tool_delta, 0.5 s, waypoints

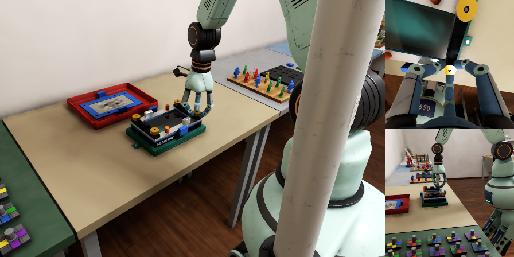R 47 434 759, 0 100 0, 90 0 45, 20, tips 0 -18 146, 15 8 146, -16 9 146. Base. Camera 509, 4 55 83, 100 -8 0

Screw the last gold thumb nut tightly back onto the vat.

R499501500500500634485t500510496i487494494m511492494 B500500500
